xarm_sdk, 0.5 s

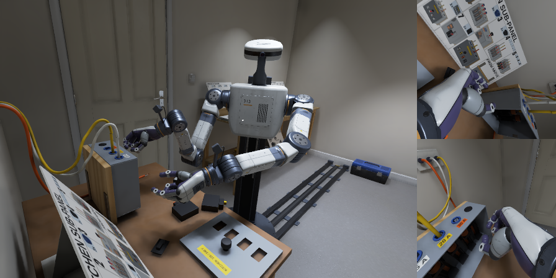R 567 -453 181, 68 -29 -67, -33 -94 7, 8, tips 17 31 106, 18 63 108, 6 44 74, -10 40 66, -22 39 60. L 708 -251 161, -4 -100 -4, -92 2 39, 26, tips 15 -19 125, 15 -75 125, 6 -43 74, -10 -40 66, -22 -39 59. Base. Camera 1222 20 497, -92 -22 -32, -25 97 4
right.set_servo_cartesian([567.4, -452.6, 181.2, 174.1, -47.6, -15.1])
right.set_gripper_position(70)
right.move_thumb(17.4, 30.6, 106.1)
right.move_index(17.9, 63.1, 108.0)
right.move_middle(6.2, 43.9, 74.3)
right.move_ring(-10.1, 40.2, 66.0)
right.move_little(-21.5, 39.2, 59.7)
left.set_servo_cartesian([708.4, -250.6, 160.6, 96.4, -66.9, -8.0])
left.set_gripper_position(226)
left.move_thumb(14.8, -18.6, 124.6)
left.move_index(15.2, -74.8, 125.2)
left.move_middle(6.1, -43.5, 74.1)
left.move_ring(-10.3, -39.6, 65.8)
left.move_little(-21.9, -39.3, 59.1)
base.move(0.0, 0.0, 0.0)

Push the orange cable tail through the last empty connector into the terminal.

right.set_servo_cartesian([520.2, -487.6, 74.1, 179.0, -26.4, -22.7])
right.move_thumb(17.4, 30.4, 106.1)
right.move_index(17.8, 62.9, 107.2)
right.move_middle(6.1, 43.2, 73.7)
right.move_ring(-10.2, 40.5, 65.4)
right.move_little(-20.9, 39.4, 59.1)
left.set_servo_cartesian([708.2, -250.5, 160.5, 96.4, -67.0, -8.0])
left.set_gripper_position(228)
left.move_thumb(15.0, -18.4, 124.6)
left.move_index(15.2, -74.6, 125.2)
left.move_middle(5.8, -43.8, 73.7)
left.move_ring(-10.3, -39.7, 65.9)
left.move_little(-21.6, -39.2, 59.1)
